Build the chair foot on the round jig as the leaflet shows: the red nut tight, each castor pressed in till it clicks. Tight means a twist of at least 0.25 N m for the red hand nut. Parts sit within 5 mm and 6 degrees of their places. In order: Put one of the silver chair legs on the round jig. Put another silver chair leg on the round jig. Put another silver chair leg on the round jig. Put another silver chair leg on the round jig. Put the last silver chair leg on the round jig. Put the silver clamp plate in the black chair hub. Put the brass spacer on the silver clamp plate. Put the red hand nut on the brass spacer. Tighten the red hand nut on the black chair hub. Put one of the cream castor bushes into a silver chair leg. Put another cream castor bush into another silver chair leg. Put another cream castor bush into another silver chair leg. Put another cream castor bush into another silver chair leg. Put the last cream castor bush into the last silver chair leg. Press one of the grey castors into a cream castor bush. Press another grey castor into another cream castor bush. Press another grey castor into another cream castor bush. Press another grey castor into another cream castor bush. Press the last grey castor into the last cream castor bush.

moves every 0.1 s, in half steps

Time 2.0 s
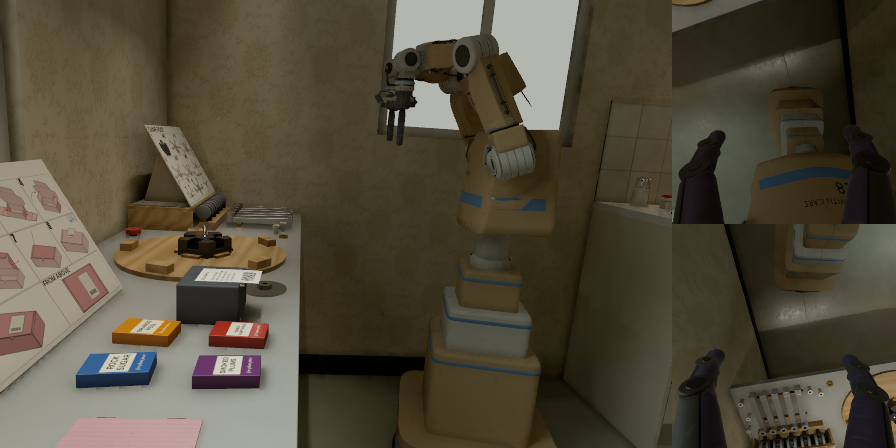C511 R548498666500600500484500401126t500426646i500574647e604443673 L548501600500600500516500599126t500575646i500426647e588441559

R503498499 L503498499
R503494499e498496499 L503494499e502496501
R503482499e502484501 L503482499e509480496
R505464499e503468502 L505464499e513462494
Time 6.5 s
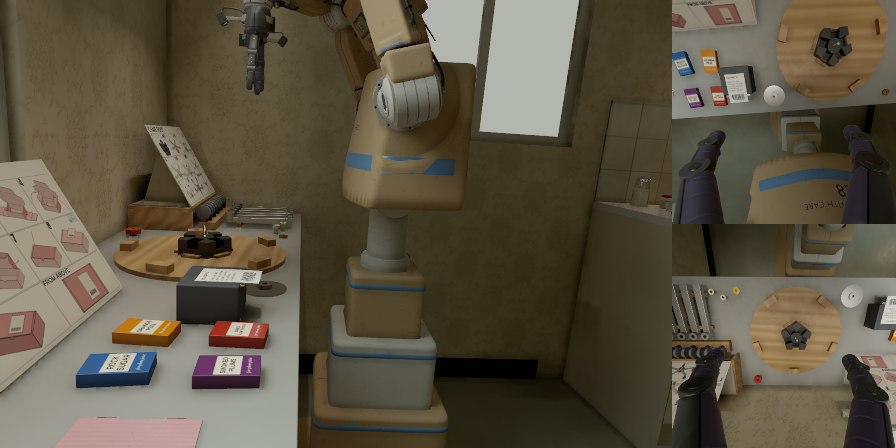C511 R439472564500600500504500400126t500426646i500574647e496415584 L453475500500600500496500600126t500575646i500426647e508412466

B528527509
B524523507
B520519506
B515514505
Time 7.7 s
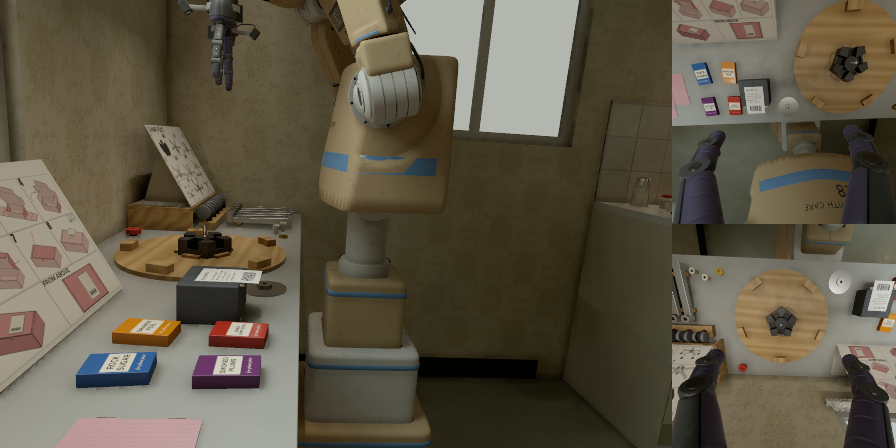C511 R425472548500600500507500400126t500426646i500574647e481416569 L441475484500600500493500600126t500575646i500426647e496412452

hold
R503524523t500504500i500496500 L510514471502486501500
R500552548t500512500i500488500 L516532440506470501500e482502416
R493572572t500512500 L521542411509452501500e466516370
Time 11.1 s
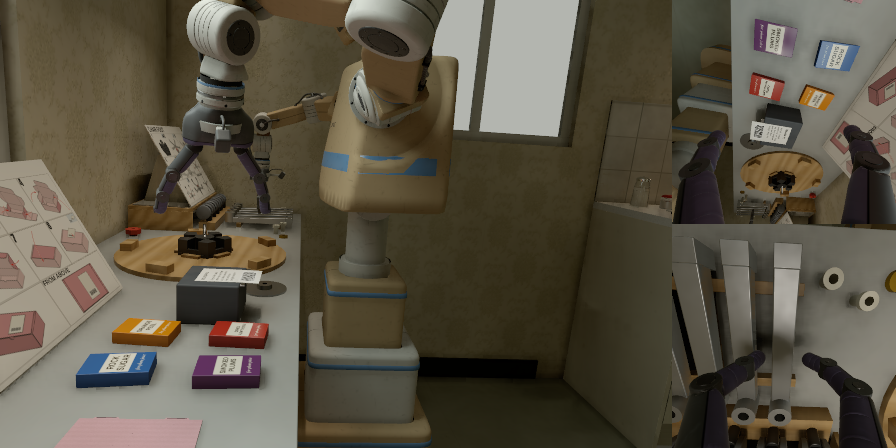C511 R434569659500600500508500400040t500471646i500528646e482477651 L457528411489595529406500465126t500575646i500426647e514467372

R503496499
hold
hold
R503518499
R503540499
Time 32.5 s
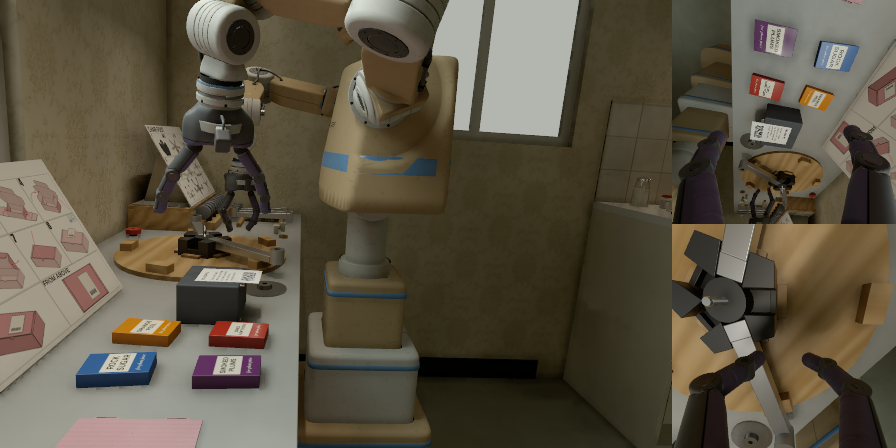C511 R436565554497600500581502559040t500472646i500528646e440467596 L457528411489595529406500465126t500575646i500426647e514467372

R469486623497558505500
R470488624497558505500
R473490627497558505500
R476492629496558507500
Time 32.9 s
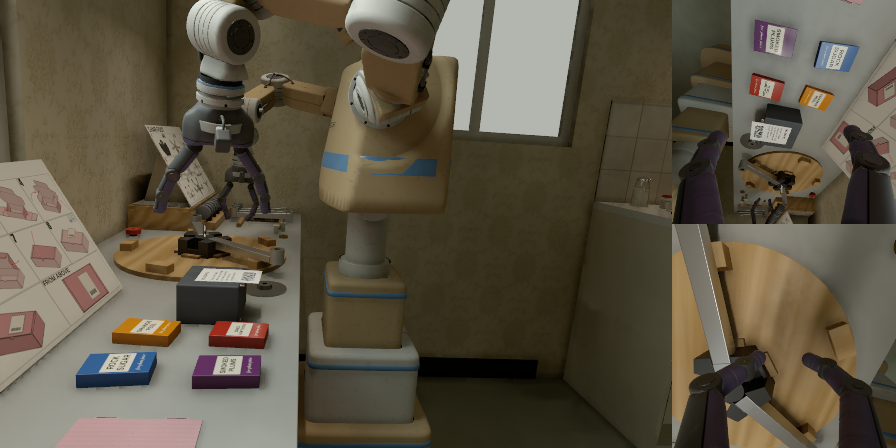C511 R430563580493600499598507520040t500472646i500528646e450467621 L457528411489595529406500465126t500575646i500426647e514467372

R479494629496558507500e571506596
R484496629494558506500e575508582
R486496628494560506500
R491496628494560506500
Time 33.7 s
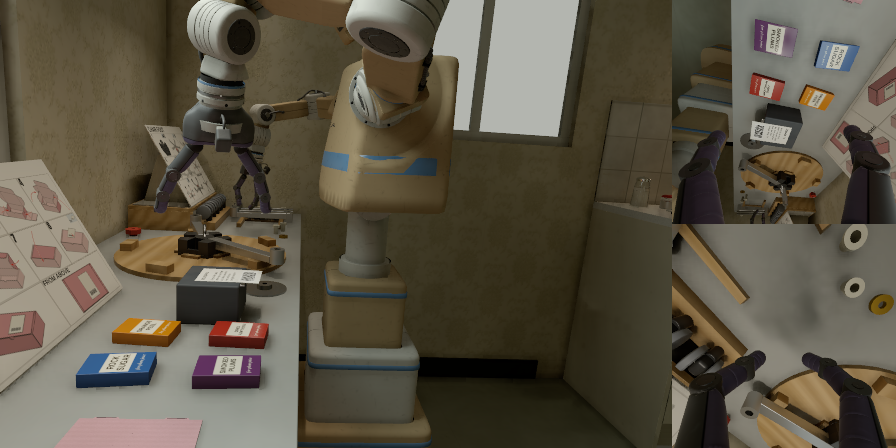C511 R425562634484599497578511438040t500472646i500528646e483475651 L457528411489595529406500465126t500575646i500426647e514467372

R509502630492558507500
R511504629490558506500
R515506626490558506500
R518506626490558506500
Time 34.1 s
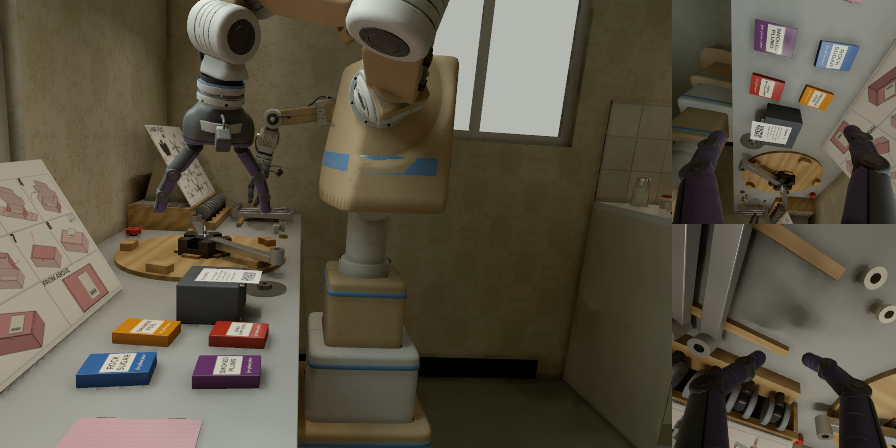C511 R428564662479598497544506411040t500472646i500528646e493480654 L457528411489595529406500465126t500575646i500426647e514467372

R520510622490556506500
R520512613491550504500
R519518592494542503500
R513520563495530504500
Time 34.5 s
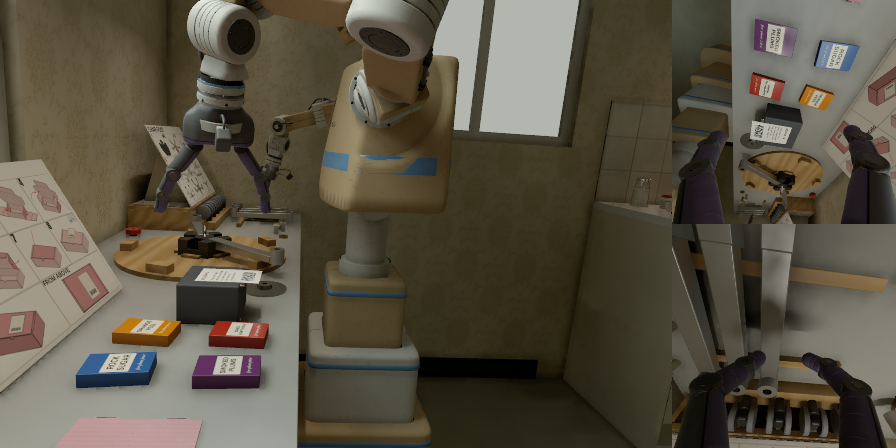C511 R432568683475597497512500401040t500472646i500528646e491481654 L457528411489595529406500465126t500575646i500426647e514467372

R506512534498516503500
R501502510502506501500
hold
hold
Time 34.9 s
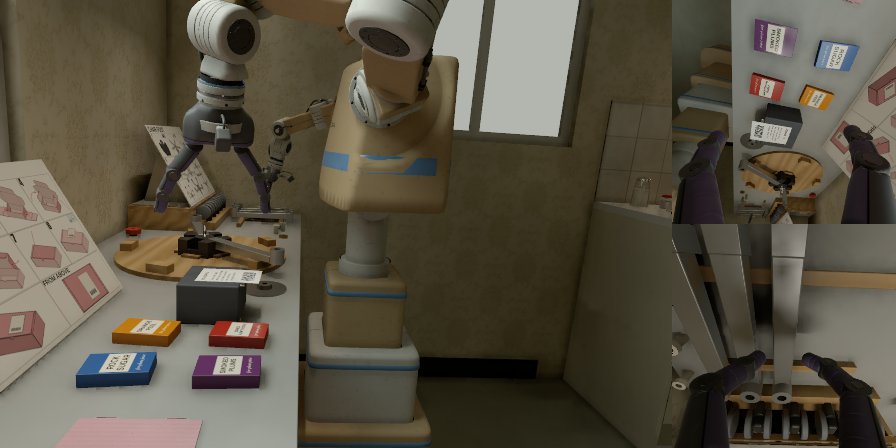C511 R432569686475597498507500400040t500472646i500528646e489482653 L457528411489595529406500465126t500575646i500426647e514467372

hold
hold
R500496496
R501496494
hold
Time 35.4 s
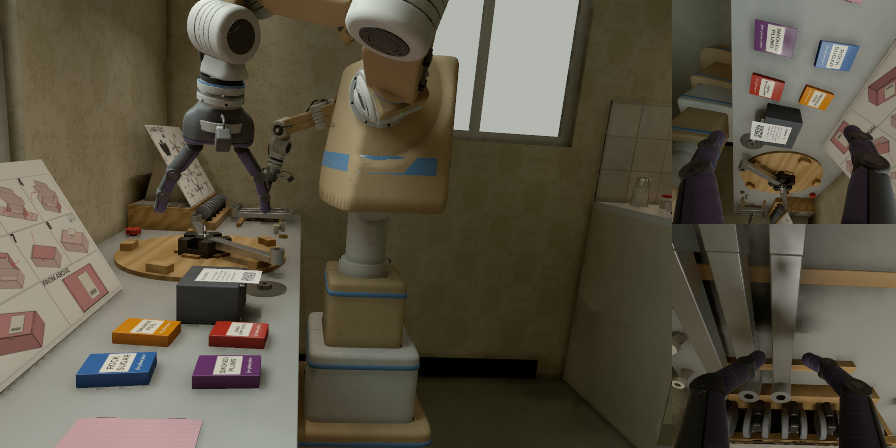C511 R432569686475597498507500400040t500472646i500528646e489482653 L457528411489595529406500465126t500575646i500426647e514467372

hold
hold
R501518498
R501540498
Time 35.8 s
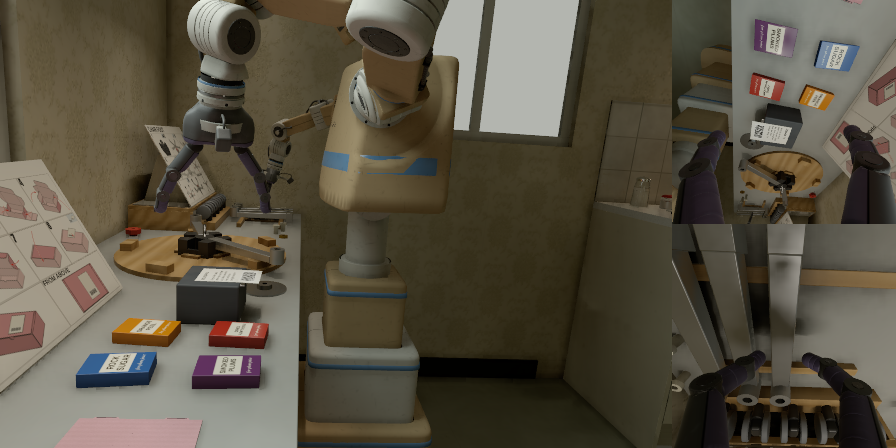C511 R432572686475597498507500400040t500472646i500528646e489482653 L457528411489595529406500465126t500575646i500426647e514467372

R501546498
R501540498
R503522499
hold
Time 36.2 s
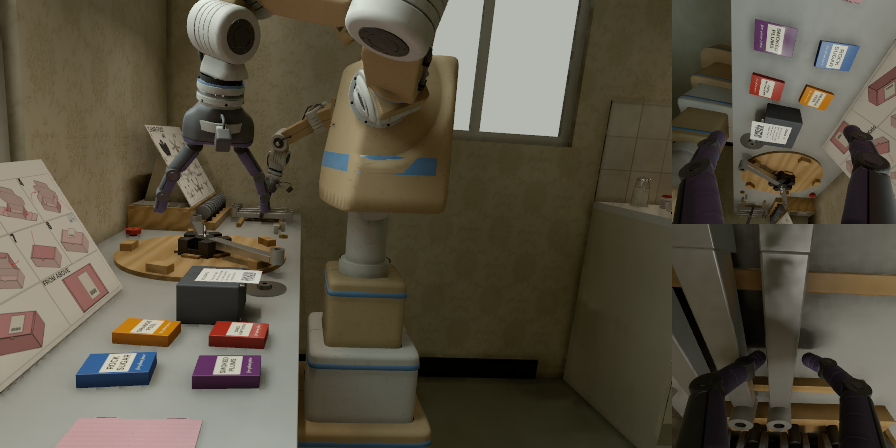C511 R432579686475597498507500400040t500472646i500528646e486485652 L457528411489595529406500465126t500575646i500426647e514467372

hold
Rt500505500i500494500
Rt500511500i500488500
Rt500511500
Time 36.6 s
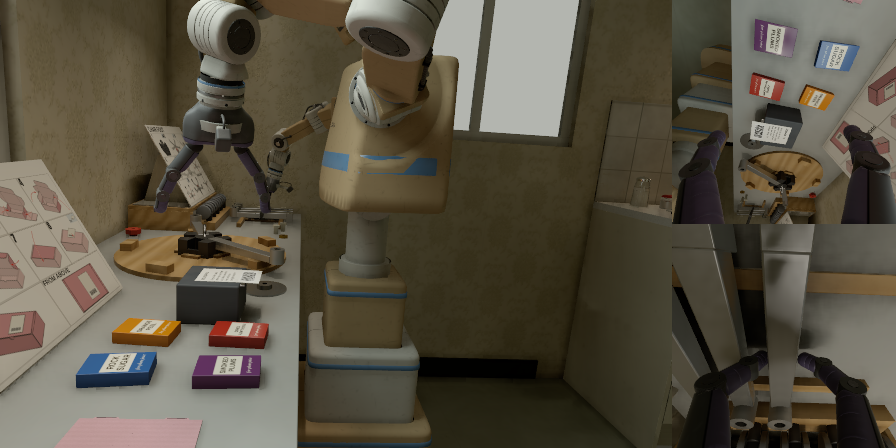C511 R432579686475597498507500400027t500478646i500521647e487485652 L457528411489595529406500465126t500575646i500426647e514467372

Rt500506498i500490497
Rt500517492i500474487
Rt500529484i500459474
Rt500531483i500458472
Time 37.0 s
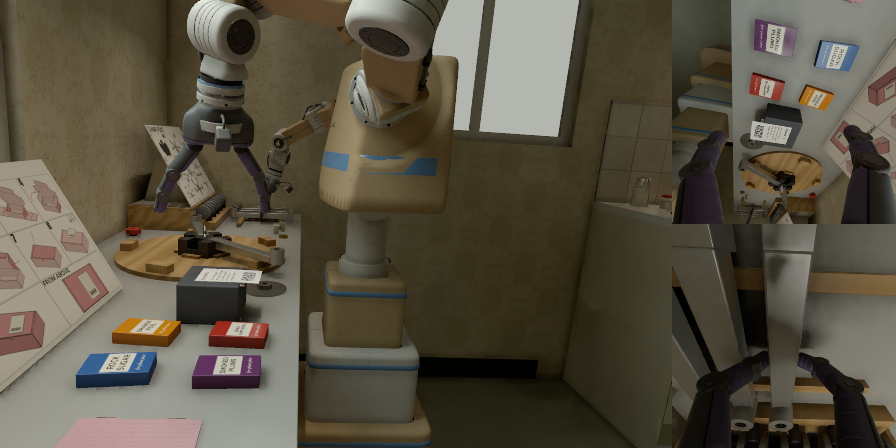C511 R432580686475597498507500400023t500479645i500519646e487485652 L457528411489595529406500465126t500575646i500426647e514467372

Rt500533482i500455471
hold
Rt500532483
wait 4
R503492499
hold
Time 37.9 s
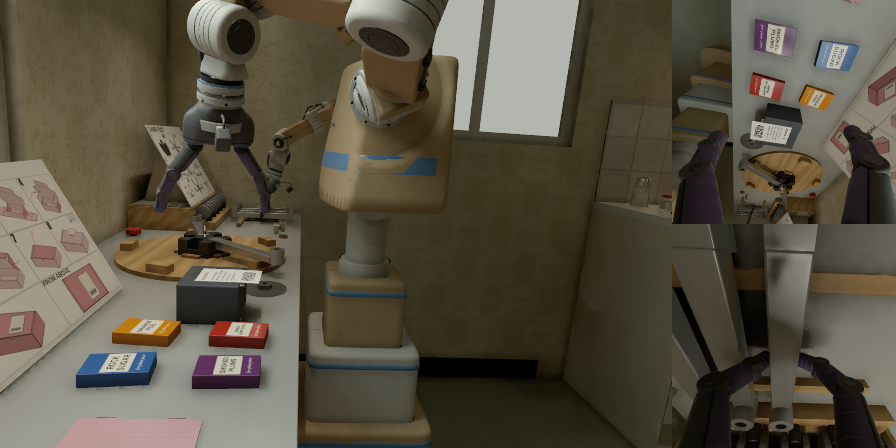C511 R432579686475597498507500400023t500480645i500519646e487485652 L457528411489595529406500465126t500575646i500426647e514467372

hold
hold
R501460498
R498424492
R490404465
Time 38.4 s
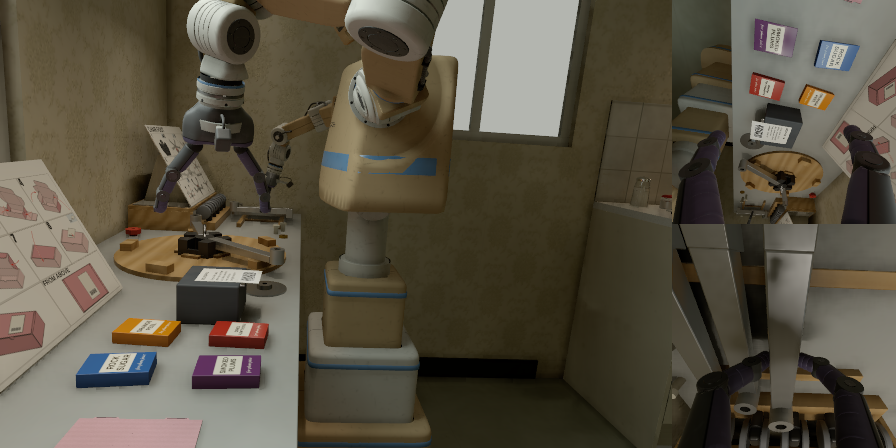C511 R431572685474597498507500400023t500480645i500519646e489483653 L457528412489595529406500465126t500575646i500426647e514467372

R478406434
R467420409
R459436391498498499500
R456452380
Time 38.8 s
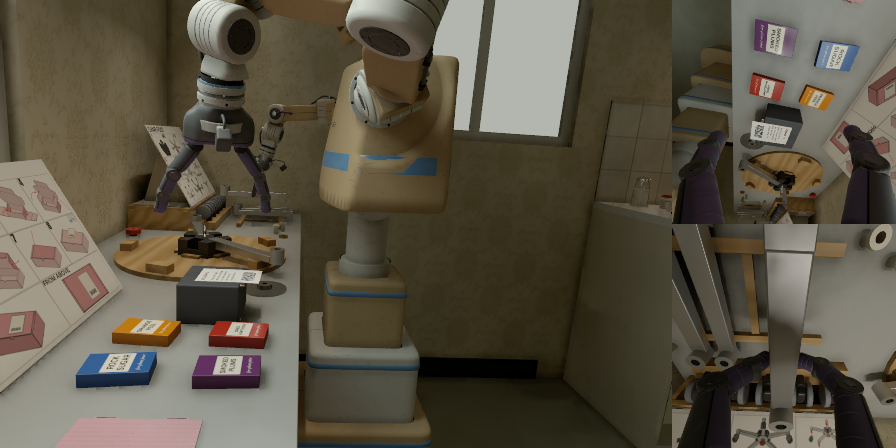C511 R425556668474597498507500400023t500480645i500519646e493479654 L457528411489595529406500465126t500575646i500426647e514467372

R454460379
R454468375
R453474374e441472475
R455480377498500499500
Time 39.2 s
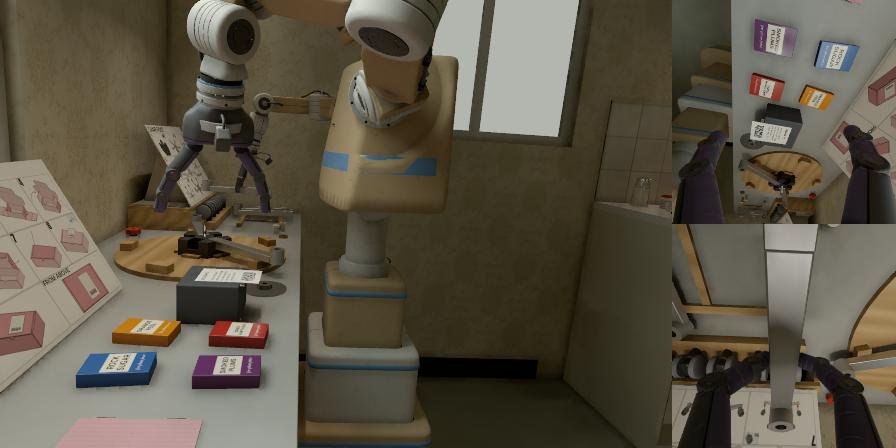C511 R415551643475597498507500400023t500480645i500519646e484475651 L457528411489595529406500465126t500575646i500426647e514467372

R455480377
R456486376
R453488374
R455492377
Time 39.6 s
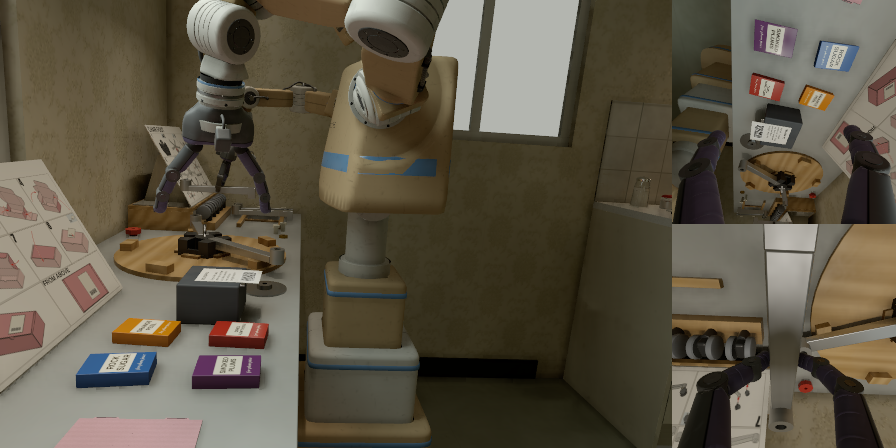C511 R404548617475597498507500400023t500480645i500519646e468471642 L457528411489595529406500465126t500575646i500426647e514467372

R455496377
R453498376498500499500
R453500376e424490403
R456504380e433494397
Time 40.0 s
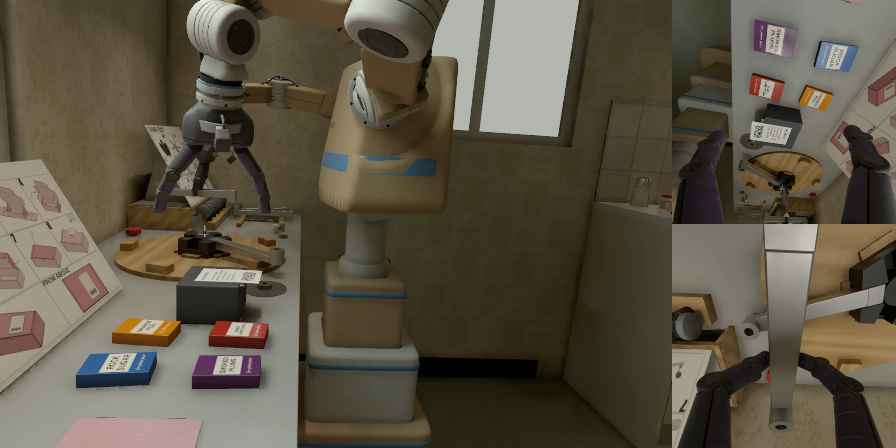C511 R394549590476597498507500400023t500480645i500519646e451469624 L457528411489595529406500465126t500575646i500426647e514467372

R454506379e439504389
R454512379e447510380
R455520382
R457528386
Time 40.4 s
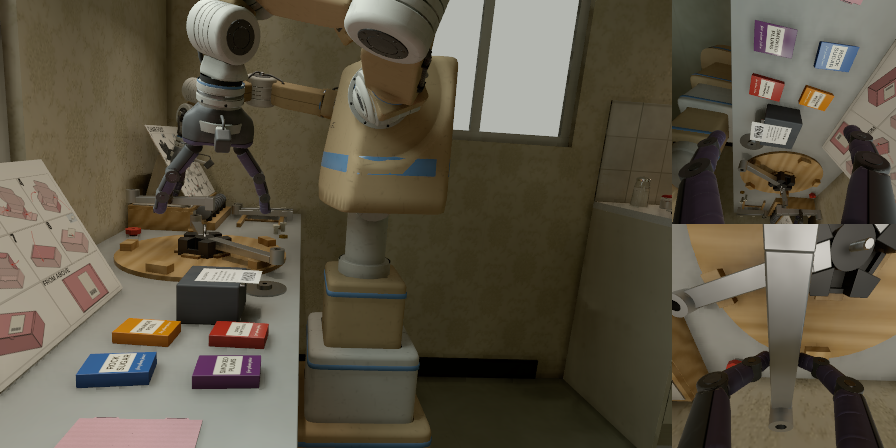C511 R384552565476597498507499400023t500480645i500519646e440470600 L457528411489595529406500465126t500575646i500426647e514467372

R461536395
R472544424
R484542456
R493526484
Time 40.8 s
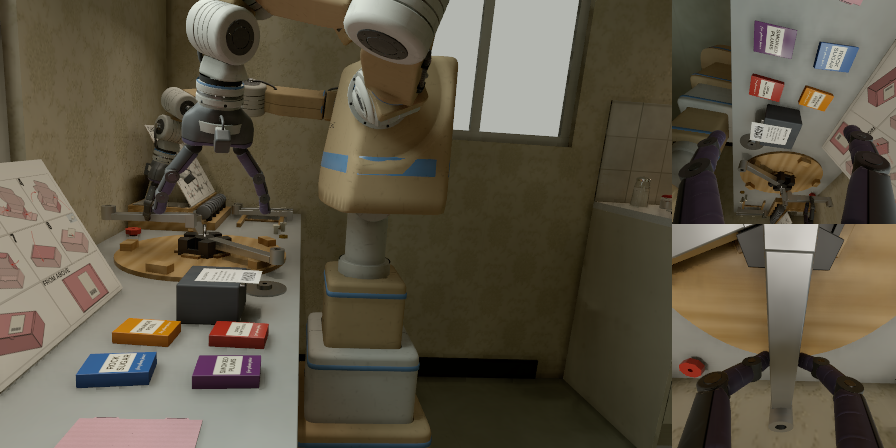C511 R377562547476597498507499400023t500480645i500519646e438478577 L457528411489595529406500465126t500575646i500426647e514467372

hold
hold
hold
hold
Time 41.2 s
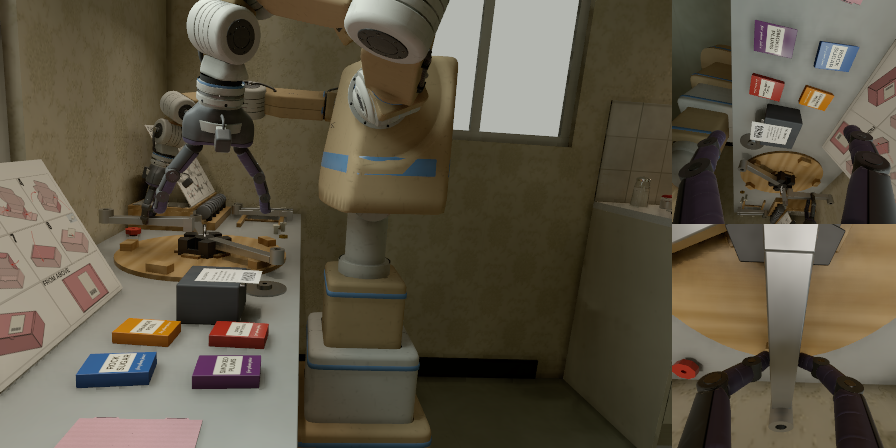C511 R377563547476597498507499400023t500480645i500519646e438479576 L457528411489595529406500465126t500575646i500426647e514467372

hold
R504498505
R505500507
hold
hold
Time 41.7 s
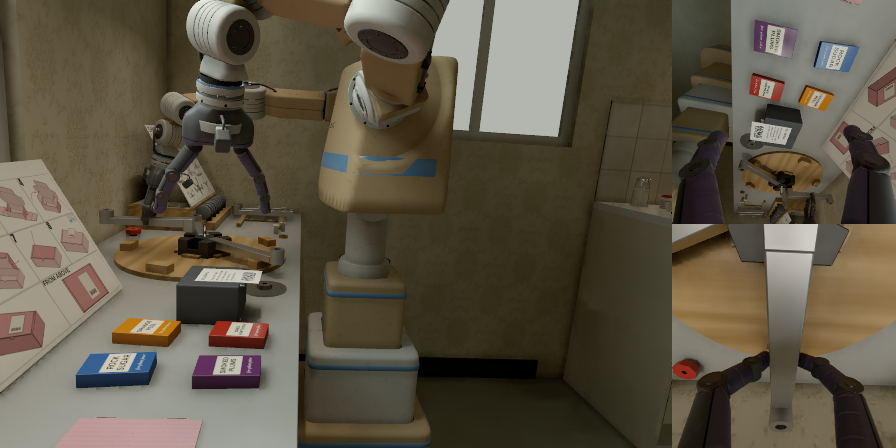C511 R377563547476597498507499400023t500480645i500519646e438480577 L457528411489595529406500465126t500575646i500426647e514467372

hold
R505506503
R504514505
R505516503
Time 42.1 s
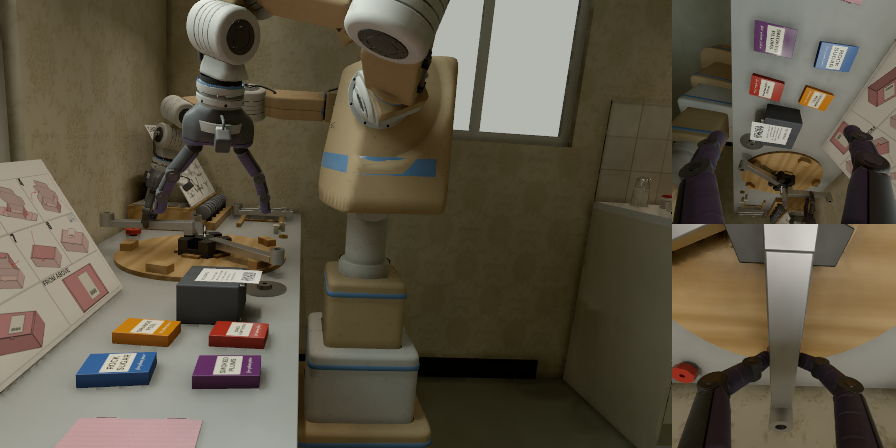C511 R377566547476597498507499400023t500480645i500519646e438481577 L457528411489595529406500465126t500575646i500426647e514467372

R503510502
R503504502
R504502505
R507504504
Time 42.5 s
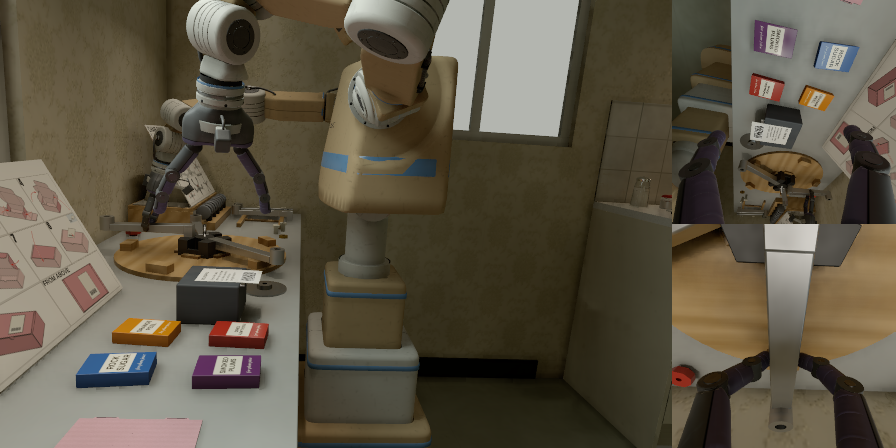C511 R377568548476597498507499400023t500480645i500519646e438483576 L457528411489595529406500465126t500575646i500426647e514467372

R508506502
hold
R505498503
hold
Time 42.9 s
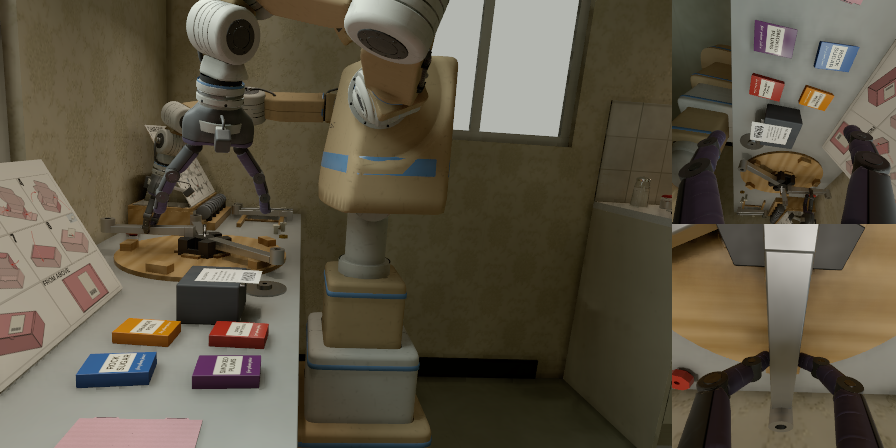C511 R377569547476597498507499400023t500480645i500519646e438483577 L457528411489595529406500465126t500575646i500426647e514467372

hold
R505508503
R505520503
R505526503
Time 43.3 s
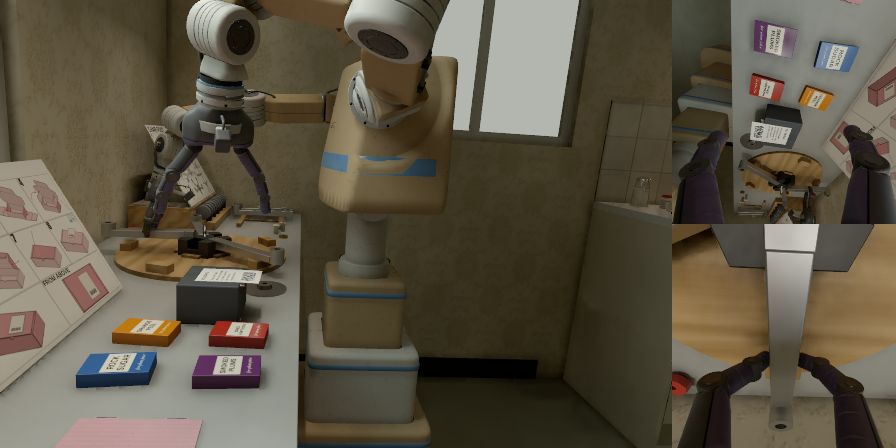C511 R378573548476597498507499400023t500480645i500519646e438485577 L457528411489595529406500465126t500575646i500426647e514467372

R505524503t500525489i500464481
R503514502t500509497i500486495
Rt500499500i500501500
Rt500497500i500503500
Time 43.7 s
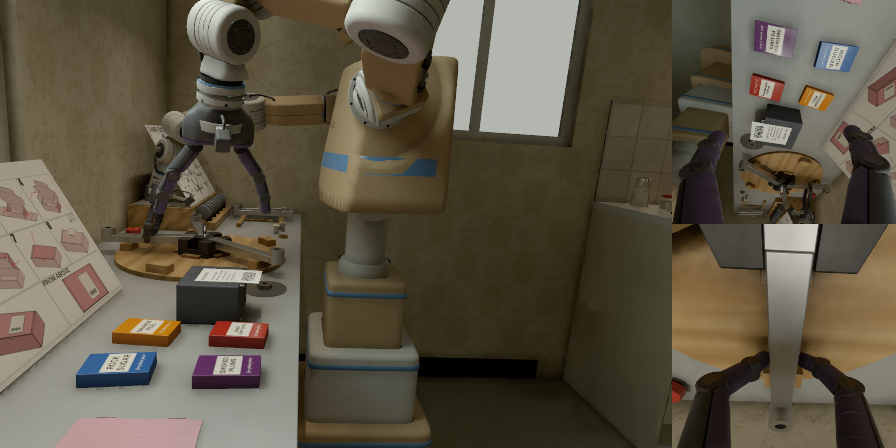C511 R377575547475597498507499400027t500478645i500521646e438488575 L457528411489595529406500465126t500575646i500426647e514467372

Rt500496500i500504500
hold
Ri500503500
Ri500503500
Rt500499500
hold
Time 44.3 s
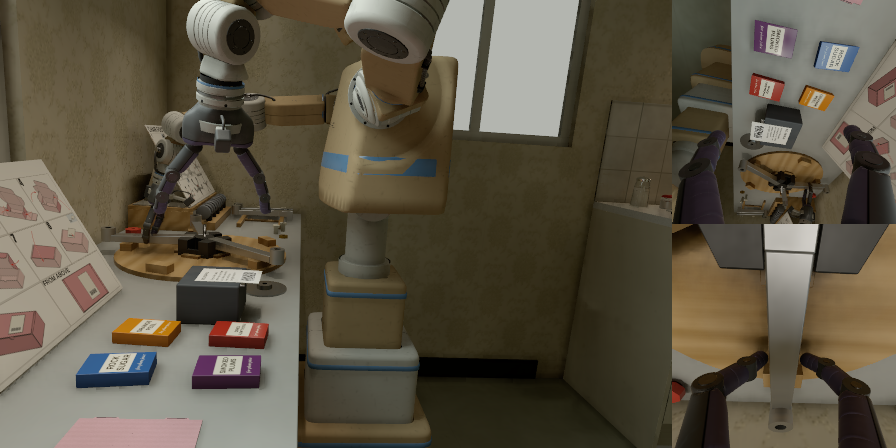C511 R378575548476597498507499400036t500474645i500526646e438488575 L457528411489595529406500465126t500575646i500426647e514467372

Rt500498501
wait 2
R503480502
R503462502
R505450503
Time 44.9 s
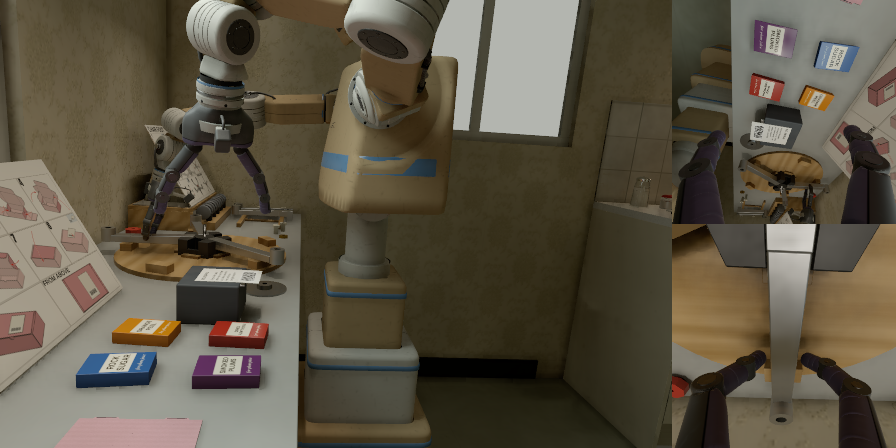C511 R377572548475597498507499400038t500472646i500526646e438485576 L457528411489595529406500465126t500575646i500426647e514467372

R505448503
R503466502
hold
R503496502
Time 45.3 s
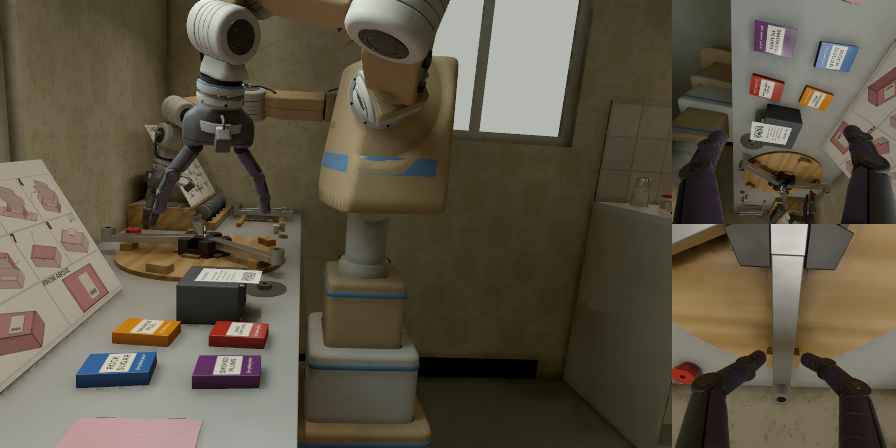C511 R378566547475597498507499400038t500472646i500526646e438481578 L457528411489595529406500465126t500575646i500426647e514467372

hold
B500499500
B500490500
B500475500
